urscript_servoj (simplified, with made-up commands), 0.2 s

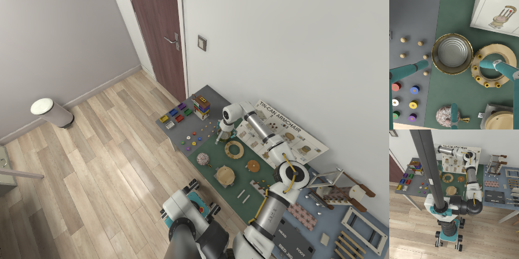R joints 106 -4 -100 69 -77 84 1, 509 206 898, 0 0 -100, -34 -94 0, 118, tips 0 -66 200, 57 33 199, -56 33 199. Torso joints 275. Base. Camera 109 45 1779, 30 33 -89, 74 -68 0
servoj([1.8453, -0.0755, -1.7443, 1.2054, -1.3459, 1.4597, 0.0245])
rq_move(83)
set_thumb([0.000, -0.066, 0.200])
set_index([0.057, 0.033, 0.199])
set_middle([-0.056, 0.033, 0.199])
set_torso([0.275])
set_base([0.000, 0.000, 0.0000])

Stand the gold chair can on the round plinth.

servoj([1.8448, -0.0767, -1.7438, 1.2016, -1.3462, 1.4586, 0.0224])
set_thumb([0.000, -0.066, 0.199])
set_middle([-0.057, 0.033, 0.199])
set_base([0.000, 0.000, 0.0001])
